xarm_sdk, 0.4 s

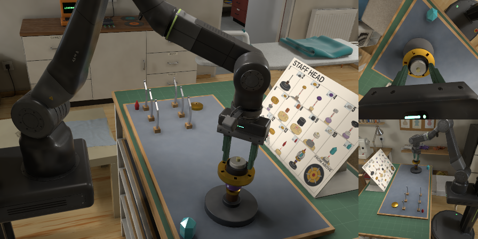R 513 -300 1036, 0 0 -100, -71 71 0, 52. Base. Camera 146 -908 1539, 28 82 -50, 95 -30 4
arm.set_servo_cartesian([513.2, -300.2, 1035.7, -180.0, 0.0, -135.1])
arm.set_gripper_position(405)
base.move(0.0, 0.0, 0.0)

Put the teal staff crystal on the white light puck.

arm.set_servo_cartesian([505.8, -303.7, 1059.2, -180.1, 0.0, -131.5])
